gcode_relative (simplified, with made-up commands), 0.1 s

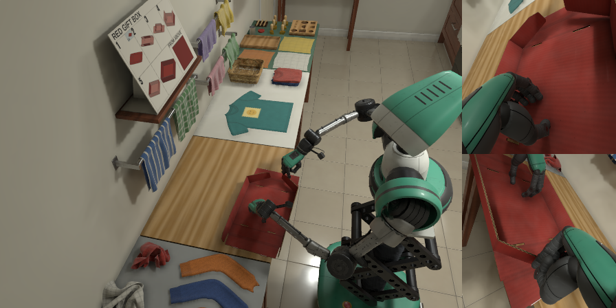R 450 -153 54, 6 5 -100, 76 64 8, 0, tips 21 44 80, 17 50 125, 6 43 75, -10 40 66, -22 39 60. L 541 86 16, 2 -1 -100, -47 88 -2, 38, tips 15 -26 122, 21 -78 125, 4 -81 125, -13 -83 122, -27 -85 110. Base. Camera 359 1027 1303, 23 -70 -68, -96 -26 -6

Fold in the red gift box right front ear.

T1 G91 G1 X5.2 Y6.9 Z1.0
T2 G91 G1 X0.0 Y0.0 Z0.0 A0.0 B0.0 C0.0 S55.6
